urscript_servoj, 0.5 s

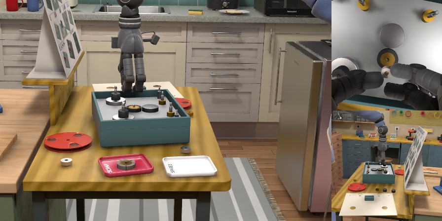R joints 124 19 -116 104 -69 27 54, 731 -10 115, 0 0 -100, -48 88 0, 4, tips 0 -16 159, 15 14 161, -15 7 158. Torso joints 549. Base. Camera 355 1443 512, 18 -94 -29, -98 -19 2
servoj([2.1648, 0.3257, -2.0205, 1.8144, -1.2024, 0.4765, 0.9459])
rq_move(248)
set_thumb([0.000, -0.016, 0.159])
set_index([0.015, 0.014, 0.161])
set_middle([-0.015, 0.007, 0.158])
set_torso([0.549])
set_base([0.000, 0.000, 0.0000])

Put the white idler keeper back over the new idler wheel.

servoj([2.1677, 0.3286, -2.0264, 1.8278, -1.1914, 0.4739, 0.9608])
rq_move(255)
set_thumb([0.000, -0.012, 0.157])
set_index([0.015, 0.008, 0.158])
set_base([0.000, 0.000, 0.0002])
